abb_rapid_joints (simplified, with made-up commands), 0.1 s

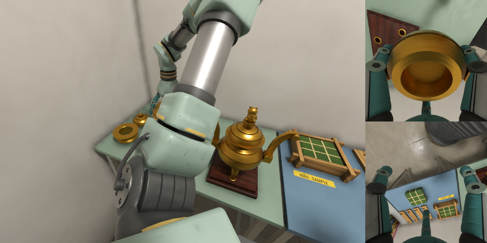R joints 117 17 -86 90 -108 126 122, 452 -32 287, 0 0 -100, 0 100 0, 142, tips 0 -82 147, 71 41 147, -71 41 147. L joints 145 23 94 111 -120 -61 -3, 149 608 168, -1 -1 -100, 11 -99 1, 142, tips 0 80 146, 69 -37 147, -71 -40 146. Torso joints 249. Base. Head 74 37. Camera 50 88 519, 22 77 -60, 96 -28 0
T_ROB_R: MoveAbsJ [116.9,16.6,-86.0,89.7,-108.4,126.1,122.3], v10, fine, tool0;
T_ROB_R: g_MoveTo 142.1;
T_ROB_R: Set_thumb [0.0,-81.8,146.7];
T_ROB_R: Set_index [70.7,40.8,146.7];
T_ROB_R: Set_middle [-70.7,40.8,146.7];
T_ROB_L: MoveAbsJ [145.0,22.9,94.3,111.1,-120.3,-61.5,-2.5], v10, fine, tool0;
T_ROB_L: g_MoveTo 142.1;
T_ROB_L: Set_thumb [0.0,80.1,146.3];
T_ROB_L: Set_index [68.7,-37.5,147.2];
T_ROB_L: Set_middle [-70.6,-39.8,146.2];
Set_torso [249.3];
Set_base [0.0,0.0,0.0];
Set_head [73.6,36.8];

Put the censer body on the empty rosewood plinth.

T_ROB_R: MoveAbsJ [116.9,16.7,-86.0,89.8,-108.4,126.1,122.3], v10, fine, tool0;
T_ROB_L: MoveAbsJ [148.0,25.4,97.4,103.5,-126.3,-62.3,-21.1], v400, fine, tool0;
T_ROB_L: g_MoveTo 128.6;
T_ROB_L: Set_thumb [0.0,53.9,151.2];
T_ROB_L: Set_index [25.7,-17.3,150.3];
T_ROB_L: Set_middle [-26.4,-16.4,151.2];
Set_base [-0.1,0.0,0.0];
